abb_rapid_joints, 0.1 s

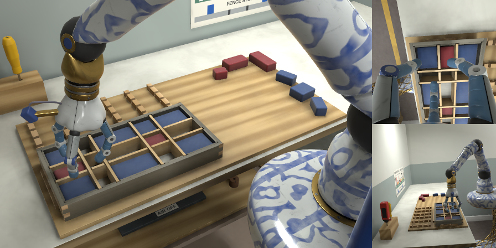R joints -62 35 -20 96 27 46 61, 397 407 902, 1 19 -98, 84 -54 -10, 60, tips 0 -37 147, 33 19 147, -33 19 146. Torso joints 506. Base. Camera -209 515 1427, 69 -40 -60, -50 -87 0
MoveAbsJ [-61.8,35.4,-20.3,95.5,27.0,45.6,60.7], vmax, fine, tool0;
g_MoveTo 60.3;
Set_thumb [0.0,-37.3,146.7];
Set_index [33.5,19.4,146.6];
Set_middle [-33.3,19.2,146.5];
Set_torso [506.4];
Set_base [0.0,0.0,0.0];

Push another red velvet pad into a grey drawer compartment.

MoveAbsJ [-57.7,32.1,-22.3,101.2,27.3,45.4,60.2], vmax, fine, tool0;
g_MoveTo 51.9;
Set_thumb [0.0,-32.4,145.2];
Set_index [27.5,15.9,145.1];
Set_middle [-27.3,15.7,145.0];
Set_base [-0.1,0.0,0.0];
